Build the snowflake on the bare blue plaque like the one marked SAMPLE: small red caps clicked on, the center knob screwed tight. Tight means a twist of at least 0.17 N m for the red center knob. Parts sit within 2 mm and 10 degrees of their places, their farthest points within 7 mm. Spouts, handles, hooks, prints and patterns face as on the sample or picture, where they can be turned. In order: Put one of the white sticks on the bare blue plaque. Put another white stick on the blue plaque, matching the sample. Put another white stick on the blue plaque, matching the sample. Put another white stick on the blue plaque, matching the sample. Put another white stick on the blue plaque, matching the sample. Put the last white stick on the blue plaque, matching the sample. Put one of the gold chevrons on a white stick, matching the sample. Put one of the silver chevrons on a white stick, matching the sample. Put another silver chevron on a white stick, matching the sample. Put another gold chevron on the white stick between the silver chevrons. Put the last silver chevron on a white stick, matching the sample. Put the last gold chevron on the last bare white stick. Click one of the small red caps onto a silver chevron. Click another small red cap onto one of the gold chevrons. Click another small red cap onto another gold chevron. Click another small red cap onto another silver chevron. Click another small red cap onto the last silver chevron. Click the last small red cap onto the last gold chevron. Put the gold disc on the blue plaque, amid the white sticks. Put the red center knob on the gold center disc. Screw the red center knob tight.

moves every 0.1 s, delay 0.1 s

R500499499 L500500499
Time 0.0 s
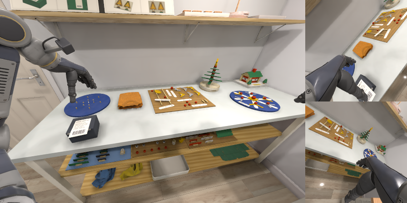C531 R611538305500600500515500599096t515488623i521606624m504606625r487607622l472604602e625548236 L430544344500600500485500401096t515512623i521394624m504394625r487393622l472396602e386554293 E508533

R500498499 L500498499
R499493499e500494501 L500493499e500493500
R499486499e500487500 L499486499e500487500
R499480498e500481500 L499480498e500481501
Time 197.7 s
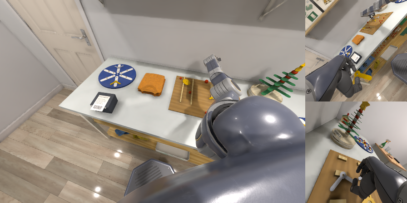C552 R626633383522597488577476441009t518530606i518565607m506543574r490540566l479539559e578581329 L392556264500600500446500416008t518470606i518437608m506456566r490459559l479459553e379554186 E472553

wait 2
R500502500501500501500
R500505500502500501500
R500509499503500502500
R500511499504500503500
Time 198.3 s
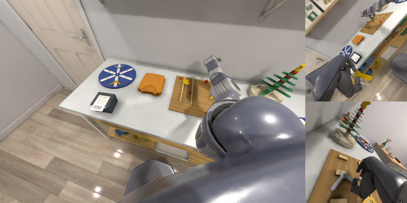C552 R626635384521597490578478441009t517530607i518565607m506543575r490540566l479539559e578582328 L392556264500600500446500416008t518470606i518437608m506456566r490459559l479459553e379554186 E472553

R501511499
R500509499502500501500
R499506499
R500503499
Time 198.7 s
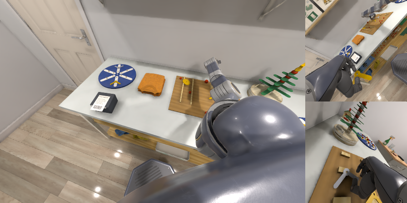C552 R626640384518598494578482440009t517530607i518565607m506543575r490540566l479539559e578584327 L392556264500600500446500416008t518470606i518437608m506456566r490459559l479459553e379554186 E472553

hold
R500500499
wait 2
Rt500504499i500496500
Rt500505499i500495500
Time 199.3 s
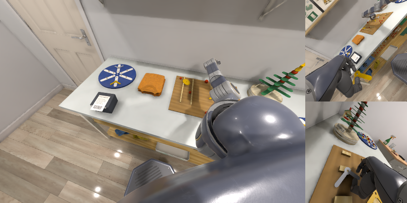C552 R626641384518598494578482440009t517530607i518565608m506543575r490540566l479539559e578584328 L392556264500600500446500416008t518470606i518437608m506456566r490459559l479459553e379554186 E472553

Rt500504500
Ri500495500
Rt500501500i501495500
Rt500501500i501495500
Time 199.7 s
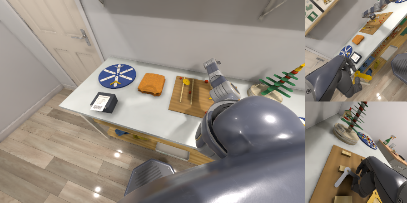C552 R626641384518598494578482440001t517535607i518559608m506543574r490540566l479539559e578584328 L392556264500600500446500416008t518470606i518437608m506456566r490459559l479459553e379554186 E472553

Rt500502500i501495500
Rt500503500i500495500
Rt500503500i500496500
Rt500503500
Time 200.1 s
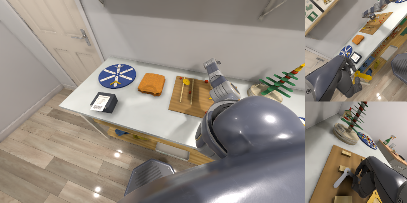C552 R626641384518598494578482440000t517537607i519553608m506543574r490540566l479539559e578584328 L392556264500600500446500416008t518470606i518437608m506456566r490459559l479459553e379554186 E472553

Rt500504500
Rt500504500
Rt500501499i500498499
Rt501502498i501496498m500500498r500500498l500500499
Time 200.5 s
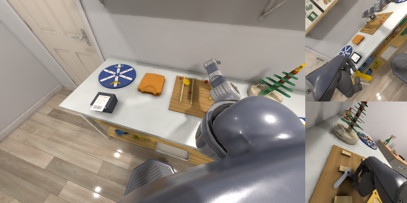C552 R626641384518598494578482440000t518540606i520551608m506543572r490540564l479539558e578584328 L392556264500600500446500416008t518470606i518437608m506456566r490459559l479459553e379554186 E472553

Rm500500497r500500497l500500498
Rr500500498
Rt499497500i499504499
Rt499489501i498515500m500500501r500500501l500500501
Rt498482500i497522500m500500502r500500502l500500502
Rt499483500i498518500m500500502
Rt500489501
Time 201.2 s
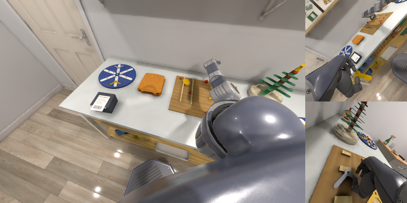C552 R626641384518598494578482440015t516526607i517569608m506543573r490540565l479539559e578584328 L392556264500600500446500416008t518470606i518437608m506456566r490459559l479459553e379554186 E472553

Rt500494500
hold
R499500500500500500500t500496499
Rt500496500
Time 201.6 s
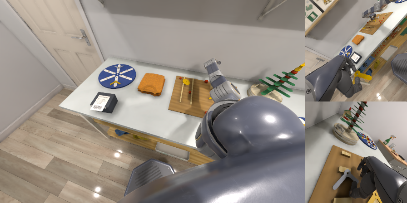C552 R626641384518598494578482440023t516521606i517574608m506543574r490540566l479539559e578584328 L392556265500600500446500416008t518470606i518437608m506456566r490459559l479459553e379555186 E472553

R498499501t501495500
R498498501t502495500
R498497500
R498495500t501496500
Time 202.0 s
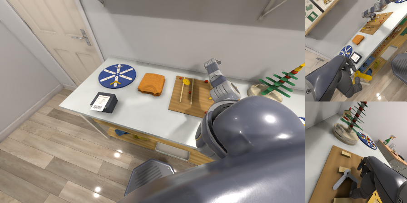C552 R626640384518598494578482440025t517518606i517574608m506543574r490540566l479539559e578584328 L392556265500600500446500416008t518470606i518437608m506456566r490459559l479459553e379555186 E472553

R500492499t500499500
R501488499t499501500
R500486498t499502500
R500485498t499502500
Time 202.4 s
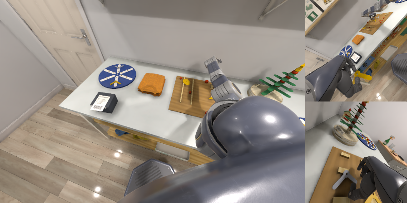C552 R626636384518598494578482440026t517517607i517574608m506543574r490540566l479539559e580583327 L392556264500600500446500416008t518470606i518437608m506456566r490459559l479459553e379554186 E472553

R500486499
R500489499
R500492499
R500495499
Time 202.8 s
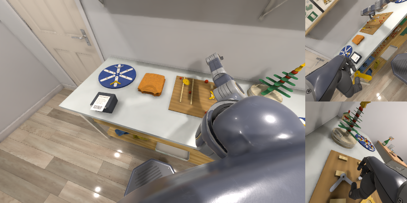C552 R626631384518598494578482440025t516519607i517574608m506543574r490540566l479539559e581582326 L392556265500600500446500416008t518470606i518437608m506456566r490459559l479459553e379554186 E472553

R500498499
hold
hold
R500500500500499500500t500505500i500495500
R501500500500496500500
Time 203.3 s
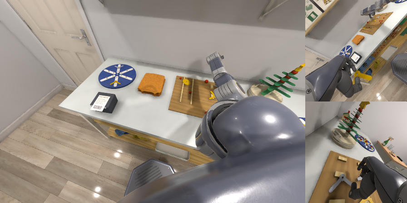C552 R626631384518598494578482440023t516520607i517573608m506543574r490540566l479539559e581582327 L392556265500600500446500416008t518470606i518437608m506456566r490459559l479459553e379554186 E472553

R502500501499493500500
R503500502499490500500i500499500e508501493
R504501504499487500500
R504502504499485501500t500498500
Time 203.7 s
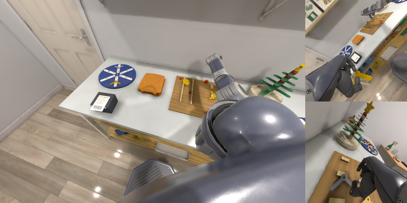C552 R627632386519598495586481453017t516524607i517570608m506543574r490540566l479539559e585583323 L392557265500600500446500416008t518470606i518437608m506456566r490459559l479459553e379555186 E472553

R504501505499484501500t500501499i500497499m500500499r500500499l500500499
R504501505499484500500t501501500i500501500m500501501r499500500l501500500
R504501505499485500500i500501500r500500501
R504501504499485500500m500500501r500500501l500500501
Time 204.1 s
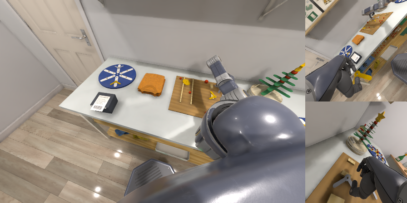C552 R629632388519598497595481475017t517524607i517570607m506544574r490540566l479539559e589586318 L392557265500600500446500416008t518470606i518437608m506456566r490459559l479459553e379555186 E472553

R504501504499486500500
R504501503499488499500
R502500502500492499500
R501500501500495500500
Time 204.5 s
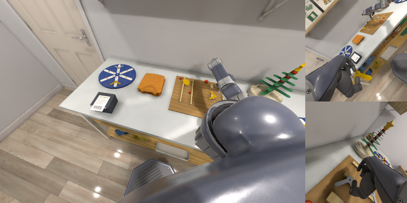C552 R631633390520598499598480492017t517524607i517570607m506543574r490540566l478539560e591588314 L392557265500600500446500416008t518470606i518437608m506456566r490459559l479459553e379555186 E472553

hold
hold
hold
R500502499499500500500
R500506499498499500500
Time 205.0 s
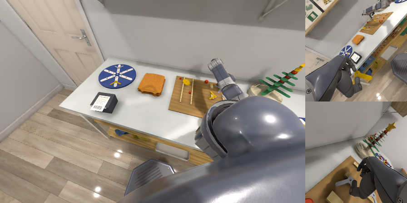C552 R631633390520598499598480494017t517524607i517570607m506543574r490540566l478539560e591588313 L392557265500600500446500416008t518470606i518437608m506456566r490459559l479459553e379555186 E472553

R500511499497499499500
R500513499496499499500
R500512499
R501509499499500500500
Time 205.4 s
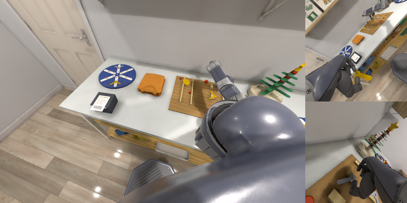C552 R631638390521598494598479497017t517524607i517570607m506543574r490540566l478539560e589589315 L392557265500600500446500416008t518470606i518437608m506456566r490459559l479459553e379555186 E472553

R500506499
R500503499
hold
hold
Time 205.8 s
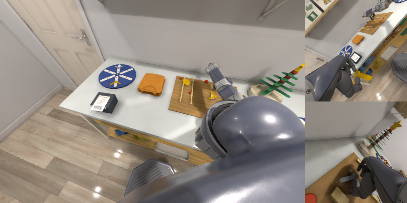C552 R631641390521598494598479496017t517524607i517570607m506543574r490540566l478539560e589589315 L392557265500600500446500416008t518470606i518437608m506456566r490459559l479459553e379555186 E472553

hold
Rt500505500i500495501
hold
Ri501495500
Ri501494500
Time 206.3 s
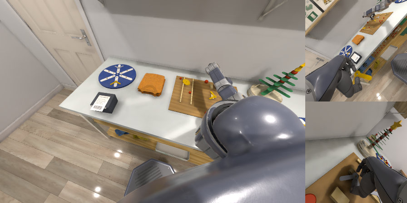C552 R631641390521598494598479496010t517529607i517565608m506543574r490540566l478539560e589589315 L392557265500600500446500416008t518470606i518437608m506456566r490459559l479459553e379555186 E472553

Rt500501500i501494500
Rt500499500i500499500
Rt500501498i500499498m500500499r500500499l500500499
Rt500502498i500498498m500500497r500500497l501500497
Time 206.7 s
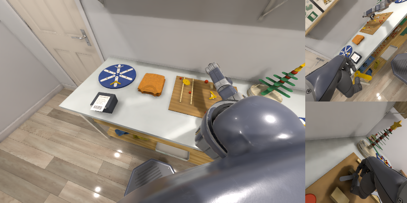C552 R631641390521598494598479496009t517528607i518562608m506543574r490540566l478539560e589589315 L392557265500600500446500416008t518470606i518437608m506456566r490459559l479459553e379555186 E472553

Rt500503498i500496498
Rt500503499m500500497r500500497l501500497
Rm500500497r500500497
Rt500502499m500500497r500500497l500500498
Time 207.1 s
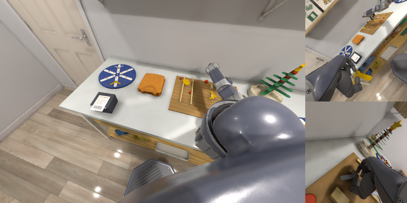C552 R631641390521598494598479496008t518529607i518563608m506543570r490540562l479539556e589589315 L392557265500600500446500416008t518470606i518437608m506456566r490459559l479459553e379555186 E472553

Rm500500497r500501498l500501498
R500499499
R500497499
R500493499m500501499r500501499
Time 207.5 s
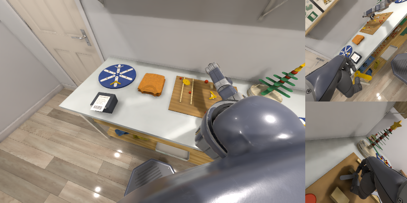C552 R631640390521598494598479496008t518529607i518563608m506543567r490541560l479540554e589589315 L392557265500600500446500416008t518470606i518437608m506456566r490459559l479459553e379555186 E472553

R500489499e504493500
R497486498500499500500
R492485497499498500500
R482485496499497501500
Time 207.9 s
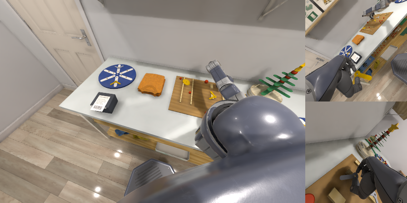C552 R629635390521598494598479498009t518530607i518563608m506544566r490541560l479540554e591588314 L392557265500600500446500416008t518470606i518437608m506456566r490459559l479459553e379555186 E472553

R469486495499495501500
R458488494499492502500
R451489492498490502500e502506493
R447490492498490502500e500505497
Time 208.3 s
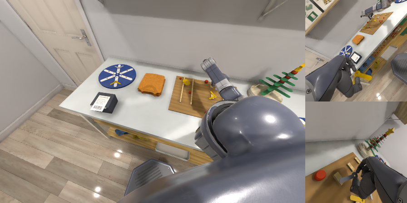C552 R612630388519598495598481509008t518530607i518563608m506544566r490541560l479540554e592590311 L392557265500600500446500416008t518470606i518437608m506456566r490459559l479459553e379555186 E472553

R447491492498490503500e497506500
R447493492498490503500e494506502
R447494492498490503500e492505505
R447495492498490502500e491504508
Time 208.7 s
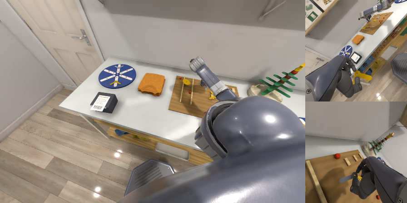C552 R589626385517598495596485524008t518530607i518563608m506544566r490541560l479540554e590592311 L392557265500600500446500416008t518470606i518437608m506456566r490459559l479459553e379555186 E472553

R447495492499489502500e489504510
R448495492499490503500e487504511
R448495492498490503500t499501499i501496499e487500514
R448495493498490502500e492484520
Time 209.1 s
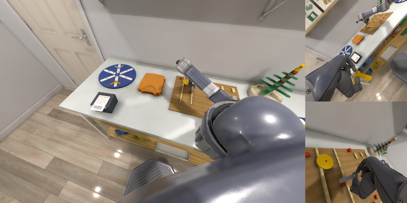C552 R566624382514599496591488539008t518530607i518562608m506544566r490541560l479540554e585593316 L392557265500600500446500416008t518470606i518437608m506456566r490459559l479459553e379555186 E472553

R448495493499490502500m500500501e495470525
R449495492499490502500e492468526
R449495492499490503500r500500501e485474525
R449495492499490503500e480481523
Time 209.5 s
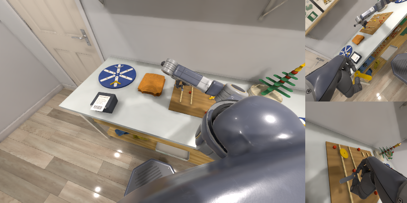C552 R543622379513599497584491553009t517530607i518562608m506544567r490541560l479540554e581581327 L392557265500600500446500416008t518470606i518437608m506456566r490459559l479459553e379555186 E472553

R448495492499490503500e475484523
R448495492499489502500e472485522
R448495493499489502500r499500499e469479522
R449495493499490502500e469471521
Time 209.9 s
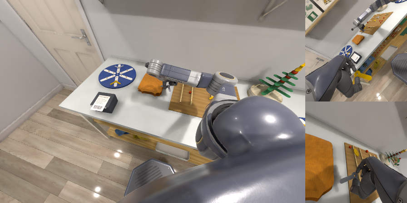C552 R520621376510599497575494566009t517530607i518562608m506544567r490541560l479540554e569574337 L392556264500600500446500416008t518470606i518437608m506456566r490459559l479459553e379554186 E472553

R449495492499490502500e466467519
R449495492500490503500e463466516
R449495492500490503500m500500499r500501499e459464513
R449494492499490502500e458467509 Le499501503
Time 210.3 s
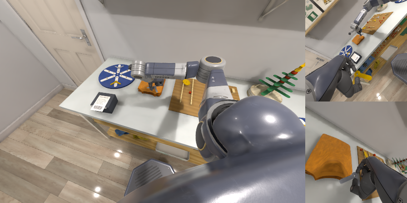C552 R497619373508600498564496577009t517530607i518562608m506544567r490541560l479540554e553559344 L392557264500600500446500416008t518470606i518437608m506456566r490459559l479459553e379555186 E472553

R449494493499490502500e457481505
R449495493500489503500e461494502
R449496492500489503500e462501500
R449494492500490502500e460500497
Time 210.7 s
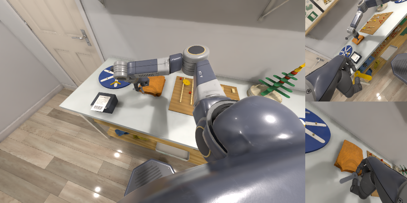C552 R474617370505600498551499586009t517530607i518562608m506544566r490542559l479540554e535554345 L392557264500600500446500416008t518470606i518437608m506456566r490459559l479459553e379556186 E472553

R449494492500490502500e460499495 Le500498500
R449495492500489502500e461501493
R449494493501489502500e462500491
R449495492501489502500e461501488
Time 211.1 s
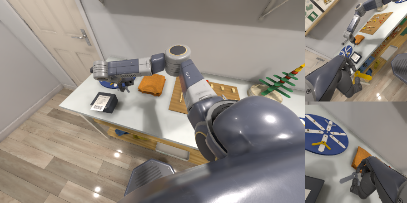C552 R451615367504600499537500593009t517530607i518562608m506544566r490542559l479540554e518554342 L392557264500600500446500416008t518470606i518437608m506456566r490459559l479459553e380555186 E472553

R448494492501490503500e460500485
R450494493500490503500
R455494494500491502500
R466496495501493502500
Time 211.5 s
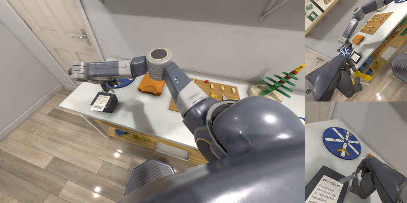C552 R429612364501600499523501597009t517530607i518562608m506544566r490542559l479540554e501554335 L392556264500600500446500416008t518470606i518437608m506456566r490459559l479459553e380554186 E472553

R479497496501495502500
R490498498
hold
R501499500
